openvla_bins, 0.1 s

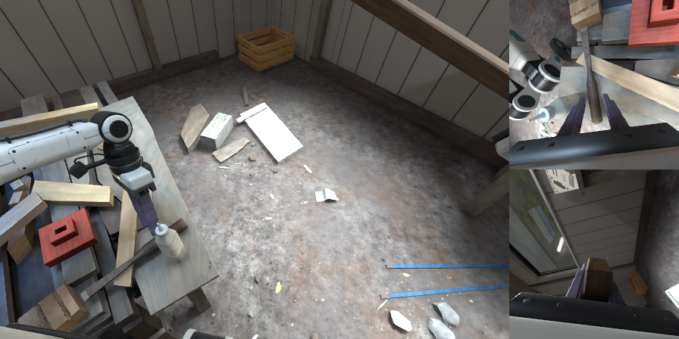R 498 -158 441, 41 -69 60, -34 50 80, 30. L -262 140 616, 11 88 47, -71 -26 65, 43. Base. Head 10 49. Camera 1047, 0 -65 -76

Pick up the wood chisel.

128 128 128 128 128 128 0 129 138 133 129 129 128 86 128 128 128 128 128
